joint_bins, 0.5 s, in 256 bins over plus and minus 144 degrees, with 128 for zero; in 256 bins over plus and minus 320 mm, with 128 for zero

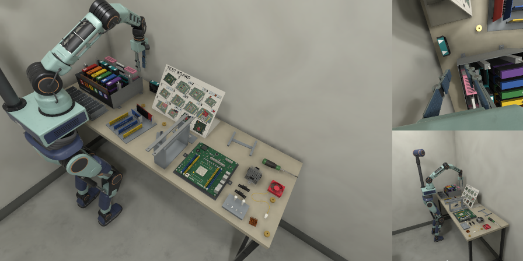R joints 17 52 37 78 -33 61 112, 620 47 194, -1 0 -100, -100 -5 1, 42. Torso joints 406. Base. Camera -302 -895 1009, 61 31 -73, 55 -83 11

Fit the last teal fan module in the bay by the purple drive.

131 137 127 119 125 128 121 78 128 128 128 128
